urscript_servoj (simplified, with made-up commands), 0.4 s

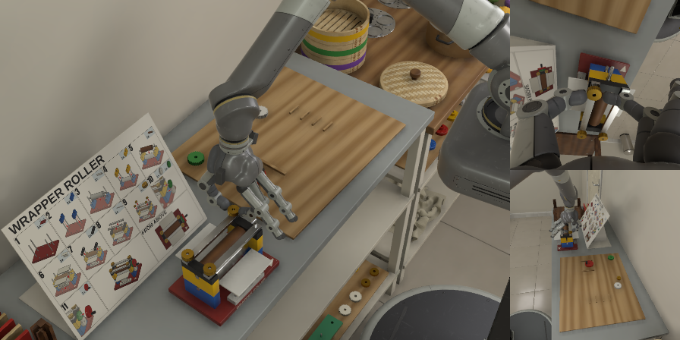R joints 2 54 45 100 -58 50 -131, 535 323 143, -2 12 -99, -100 -1 2, 25, tips 0 -25 158, 30 124 157, 0 23 160, -30 125 157. Torso joints 912. Base. Camera -48 1265 1397, 34 -61 -71, -88 -47 -2
servoj([0.0325, 0.9496, 0.7831, 1.7382, -1.0042, 0.8681, -2.2808])
rq_move(214)
set_thumb([0.000, -0.025, 0.158])
set_index([0.030, 0.124, 0.157])
set_middle([0.000, 0.023, 0.160])
set_ring([-0.030, 0.125, 0.157])
set_torso([0.912])
set_base([0.000, 0.000, 0.0000])

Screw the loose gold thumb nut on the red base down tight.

servoj([0.0291, 0.9481, 0.7785, 1.7387, -1.0007, 0.8639, -2.2628])
rq_move(229)
set_thumb([0.000, -0.022, 0.158])
set_middle([0.000, 0.018, 0.160])
set_ring([-0.030, 0.124, 0.157])
set_base([0.000, 0.000, -0.0001])
